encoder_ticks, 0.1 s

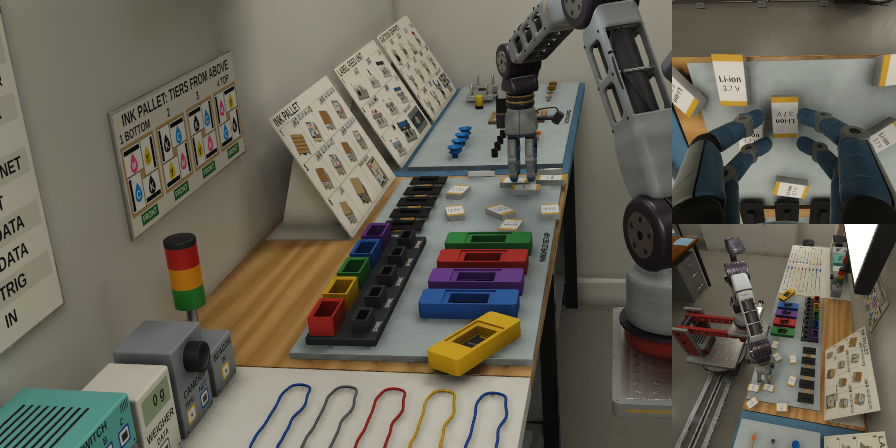R joints 60 27 94 0 59 -150, 607 -494 859, 0 0 -100, 0 100 0, 35, tips 18 -29 146, 18 22 146, -18 22 146, -18 -23 146. Torso joints 229. Base. Camera 406 1586 1506, 28 -90 -33, -96 -26 -11
2729,2356,3117,2048,2719,343,35,18,-29,146,18,22,146,-18,22,146,-18,-23,146,229,0,0,2048

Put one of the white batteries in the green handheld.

2729,2356,3118,2048,2718,343,38,18,-28,147,18,27,147,-18,27,147,-18,-27,147,229,0,0,2048
